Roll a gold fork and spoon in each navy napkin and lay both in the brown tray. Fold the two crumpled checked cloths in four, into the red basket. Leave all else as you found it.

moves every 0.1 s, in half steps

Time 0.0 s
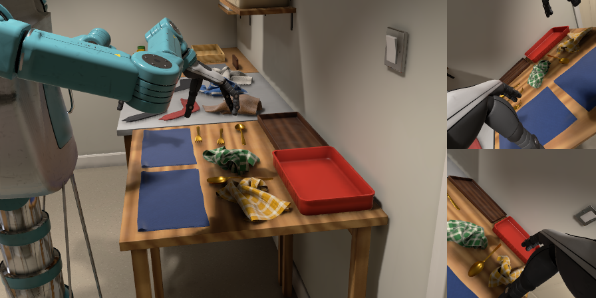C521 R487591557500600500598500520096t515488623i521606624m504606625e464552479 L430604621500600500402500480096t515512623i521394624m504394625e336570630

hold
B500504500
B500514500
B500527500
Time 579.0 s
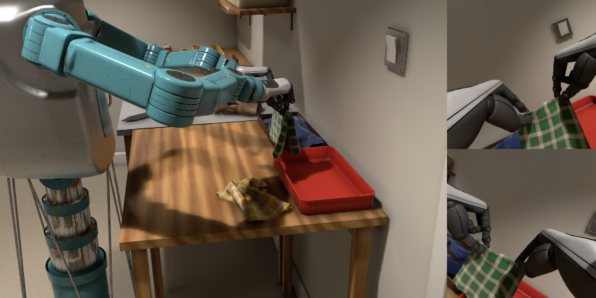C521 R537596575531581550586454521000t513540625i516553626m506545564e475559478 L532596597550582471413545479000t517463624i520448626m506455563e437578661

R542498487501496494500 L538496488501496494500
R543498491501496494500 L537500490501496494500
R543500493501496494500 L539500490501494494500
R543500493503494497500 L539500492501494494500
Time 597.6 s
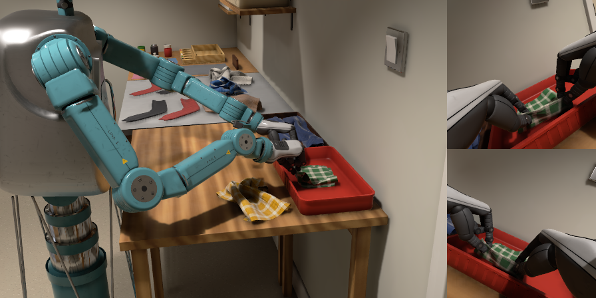C521 R542635563531585543592462507000t513541625i516553626m506545564e449615495 L544636586538584462408538493000t517463624i520448626m506455563e449587648

R500500500
hold
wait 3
R502498500 L502496500
R502496500t503507498i501494498m500500501 L504494501t500487495i499514494m500500501
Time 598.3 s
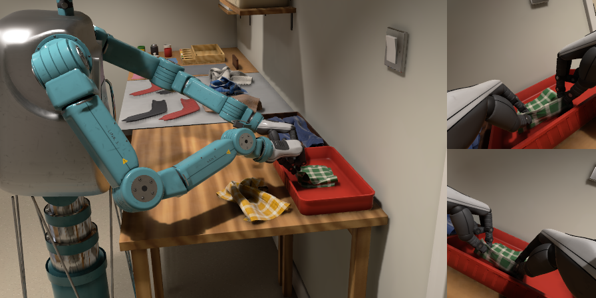C521 R543635563531585543592463507000t513541625i516553626m506545564e449615495 L544636586538584462408538493000t517463624i520448626m506455563e450587648

R504496501t503498499i500502499m500499505 L504494501t499497498i498502498m500501506
R504494501t503491499i499511500m500500506 L502496498t499506500i497490500m500499508
R504494501t502489499i498513500m500499505 L504496501t500508500i498488499m500501509
R502494498t501490500i499510500 L504496501t500510501i498487500m500500506
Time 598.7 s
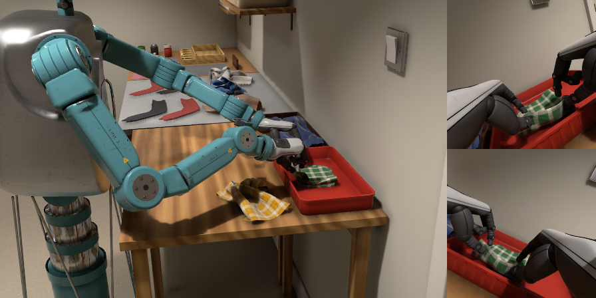C521 R543633563531585543592463507006t515533624i515563626m506544570e450614495 L545635586538584462408538493005t515468624i516440625m506456572e450586648

R502496498i500504500m500500502 Lt500505500i499493500m500500502
Rt500498500m500500502 Lm500500502
Ri500499500m500500502 Li500501500
Rm500500502 Li500501500
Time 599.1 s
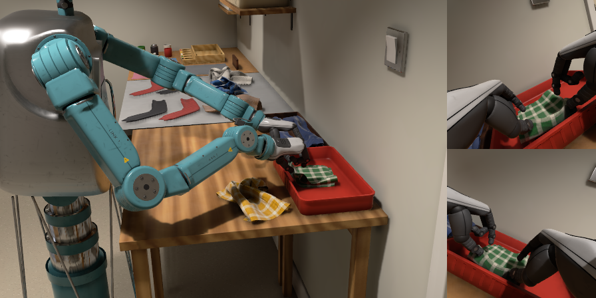C521 R544633563531585543592463507010t515529624i516565626m506544572e450614495 L545635586538584462408538493010t515471624i515435625m506456574e450586648

Rm500500502
Rm500500502
hold
hold
R496484499t500495500i500505500 L498484500t500505500i500495500
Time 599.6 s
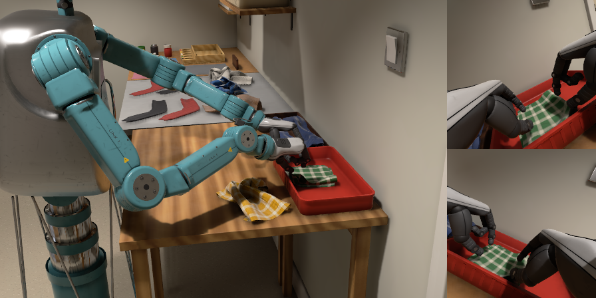C521 R543633563531585543593463507010t515529624i515564626m506544574e450614495 L545635586537584462408538493010t515471624i515436625m506456574e450586648

R494468499e507492487 L496470499
R495460497500498502500 L496464499
R495464495497496503500 L496466499502502502500
R500468490492492506500 L497468505505502507500
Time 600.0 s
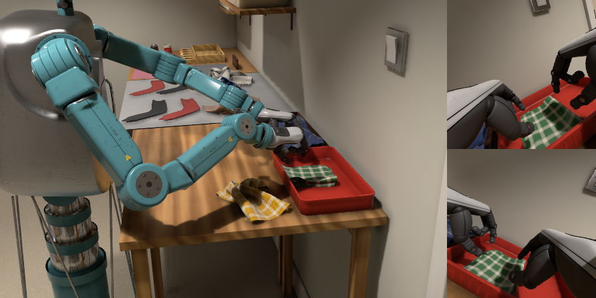C521 R542625562529586542593464510017t515525624i516569626m506544574e453612492 L544627586536585462407537494017t515476624i516431625m506456574e451582651

R507474485490490510500 L495470513508502512500e516448518
R510476484488488510500 L495472515509504514500
R508476483487486511500 L495474515509504516500
R508476483487486511500 L495474515509502516500
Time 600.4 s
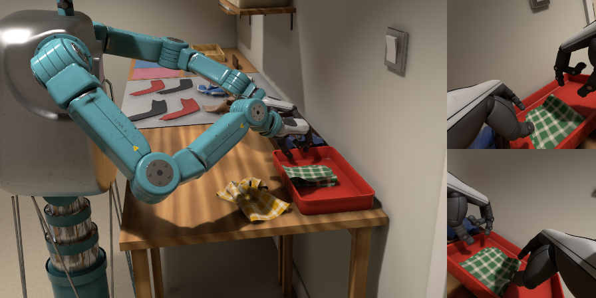C521 R544620558518591536594473521017t515525624i516569626m506544574e460605488 L543621590526591467404527498017t515476624i516431625m506456574e454571654

R508476483489488512500 L495472515509502514500
R508476483489488512500 L495472515509504514500
R508476483487488511500 L495474515509504516500
R508476483487488511500 L495472513509502516500
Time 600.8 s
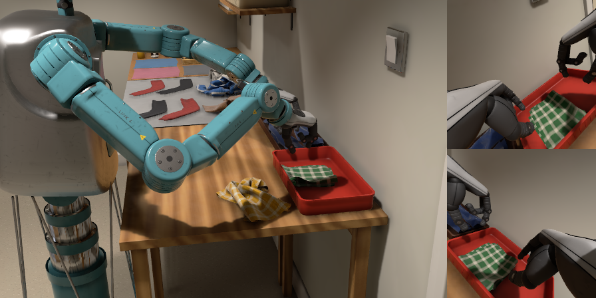C521 R545615554507596529593484532017t515525624i516569626m506544574e467598486 L541616593515595473401516501017t515476624i516431625m506456574e456562655

R510476484487488511500 L495474513509502514500
R510476484490486510500 L495474515509504514500
R508476483490486510500 L495474515509504514500
R508476483487488511500 L495472513509502514500e506466491
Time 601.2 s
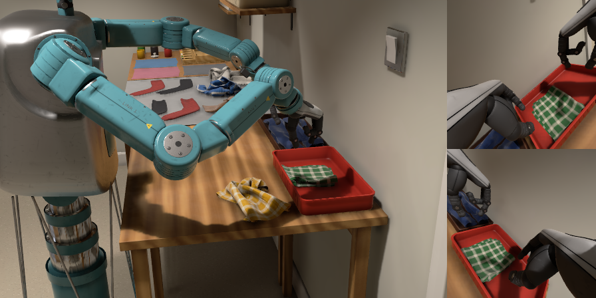C521 R546611551498598522591492541017t515525624i516569626m506544574e472590487 L540611596506597478400507504017t515476624i516431625m506456574e457555655

R507478485487488511500 L495476513509502514500
R504486493 L498484510506502510500
R500494498498498502500
hold
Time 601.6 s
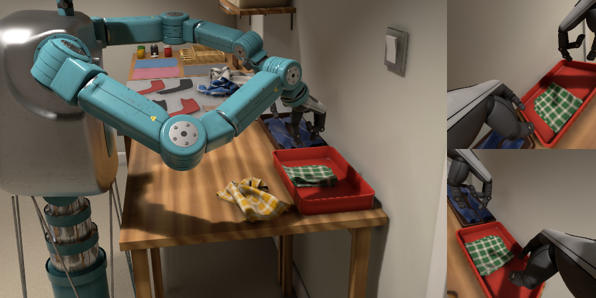C521 R547607549492598516589500546017t515525624i516569626m506544574e476586488 L539607598499598483400500506017t515476624i516431625m506456574e458551653

hold
R487498493499498496500 L474506490502506492500
R475494484499494494500 L447510482504512484500
R469490481498492491500 L435512479504514480500
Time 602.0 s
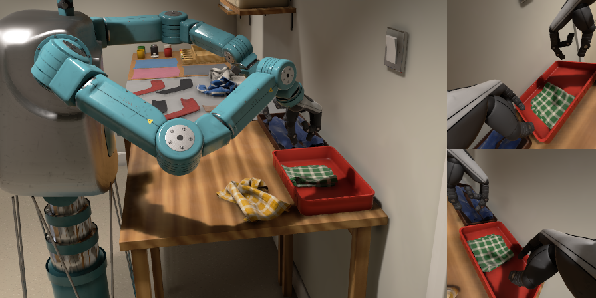C521 R543606547495599515587497548017t515525624i516569626m506544574e474587485 L532609596506599484401507511017t515476624i516431625m506456574e456551658

R469490481498492491500 L437512478504514480500
R469492481498494491500 L437514478502514482500
R469492481499494494500 L437514478502514482500e483514529
R467492482499492494500 L437512478504514482500
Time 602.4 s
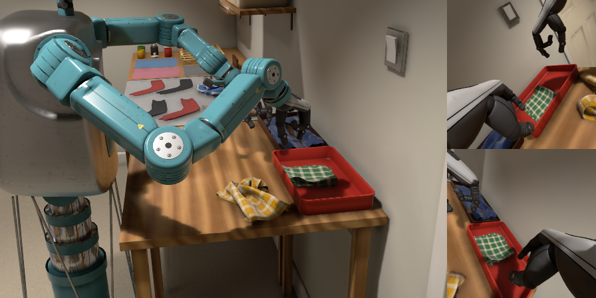C521 R537604543501599514585492553017t515525624i516569626m506544574e470588478 L519611591518597486405521522017t515476624i516431625m506456574e452554666

R467492482498492491500 L437514480504514482500
R469490481498492491500 L437514480504514482500
R471490481497492493500 L437512478504514482500
R469492481497492493500 L440514476502514482500e488530510
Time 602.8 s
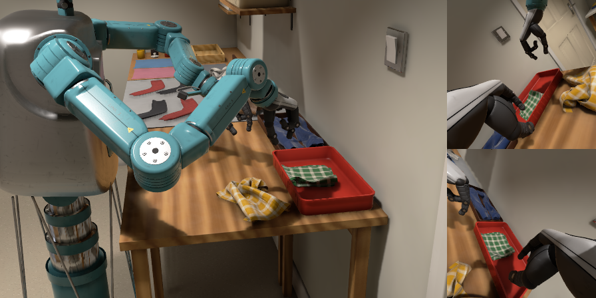C521 R531603539506599512581488557017t515525624i516569626m506544574e465588471 L507614587529595486410532531017t515476624i516431625m506456574e449561670

R469492481498494491500 L444518475500514482500e488534506
R469492481500494492500 L456524470496514481500e487548501
R469492483499492494500 L465530465492514480500e484558496
R469492483500492492500 L469534462490514481500e483562492
